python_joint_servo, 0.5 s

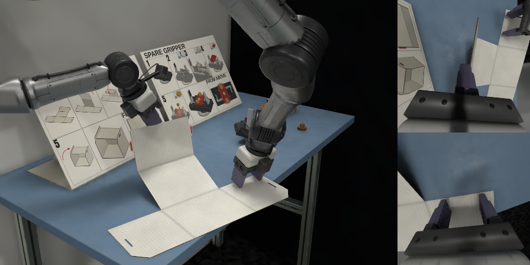R joints 37 35 -86 60 79 -31 -43, 463 -257 19, 15 31 -94, 90 -43 0, 59. L joints -4 0 -39 102 -9 -71 13, 369 -24 167, 43 -21 -88, -44 -90 0, 0. Torso joints 617. Base. Camera -536 -646 584, 81 44 -38, 47 -88 0
right.servo_j([0.644, 0.602, -1.497, 1.048, 1.370, -0.537, -0.755])
right.gripper.move(0.059)
left.servo_j([-0.071, 0.002, -0.675, 1.782, -0.153, -1.233, 0.224])
left.gripper.move(0.000)
torso.move(0.617)
base.move(0.000, 0.000, 0.000)

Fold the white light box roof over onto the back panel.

right.servo_j([0.632, 0.589, -1.491, 1.020, 1.388, -0.524, -0.775])
right.gripper.move(0.060)
left.servo_j([-0.089, -0.057, -0.723, 1.820, -0.225, -1.300, 0.244])
torso.move(0.616)
